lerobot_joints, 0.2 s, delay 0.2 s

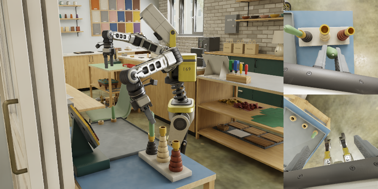R joints 113 13 -93 75 -69 98 -117, 465 -23 1183, 0 0 -100, 0 -100 0, 110. L joints 50 111 -75 56 103 -101 -29, 54 712 1052, -38 -19 -91, -44 90 -1, 20. Torso joints 474. Base. Camera -127 1788 1417, 19 -95 -23, -98 -19 -3
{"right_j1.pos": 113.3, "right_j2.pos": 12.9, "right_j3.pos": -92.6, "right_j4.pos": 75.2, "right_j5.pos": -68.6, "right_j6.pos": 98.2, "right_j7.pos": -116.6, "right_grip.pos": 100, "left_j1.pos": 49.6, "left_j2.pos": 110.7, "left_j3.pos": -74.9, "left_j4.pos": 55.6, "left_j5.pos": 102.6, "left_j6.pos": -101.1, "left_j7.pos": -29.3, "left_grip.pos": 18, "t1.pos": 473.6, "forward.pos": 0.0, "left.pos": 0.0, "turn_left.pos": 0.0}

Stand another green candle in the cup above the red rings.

{"right_j1.pos": 113.3, "right_j2.pos": 12.9, "right_j3.pos": -92.6, "right_j4.pos": 75.3, "right_j5.pos": -68.6, "right_j6.pos": 98.2, "right_j7.pos": -116.6, "right_grip.pos": 100, "left_j1.pos": 52.8, "left_j2.pos": 113.9, "left_j3.pos": -84.7, "left_j4.pos": 46.3, "left_j5.pos": 102.9, "left_j6.pos": -97.1, "left_j7.pos": -46.0, "left_grip.pos": 13, "t1.pos": 473.6, "forward.pos": 0.0, "left.pos": 0.1, "turn_left.pos": 0.0}
